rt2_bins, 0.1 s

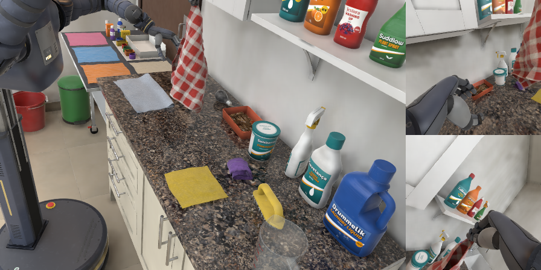R 588 -8 1277, 66 -11 -74, 73 -12 67, 0, tips 14 48 124, 23 49 125, 4 51 127, -13 46 122, -27 49 110. L 515 216 1004, 35 -43 -83, -94 -18 -30, 47, tips 15 -16 124, 21 -78 125, 4 -78 125, -13 -78 121, -28 -80 109. Base. Camera 600 -1069 1509, 6 83 -56, 99 1 12

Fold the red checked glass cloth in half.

0 130 127 129 128 128 124 255 128 128 128 128 128 128 128 128 128 128 128 128 128 128 128 131 123 129 119 125 132 129 128 128 128 128 128 128 128 128 128 128 128 128 128 128 128 128 128 128
